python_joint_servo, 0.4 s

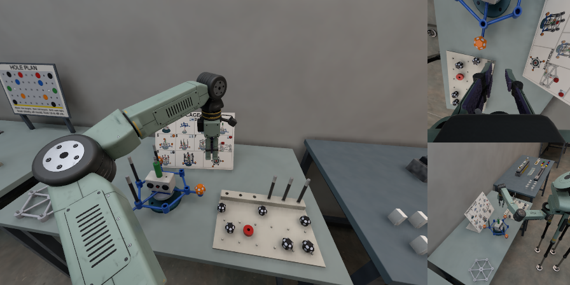R joints -35 110 76 94 70 102 37, 710 -131 219, 2 0 -100, 98 -18 1, 26. Torso joints 619. Base. Camera 242 -22 581, 81 -21 -55, -25 -97 0
arm.servo_j([-0.615, 1.914, 1.326, 1.642, 1.219, 1.774, 0.643])
arm.gripper.move(0.026)
torso.move(0.619)
base.move(0.000, 0.000, 0.000)

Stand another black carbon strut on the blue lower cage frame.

arm.servo_j([-0.445, 1.933, 1.358, 1.706, 1.188, 1.723, 0.442])
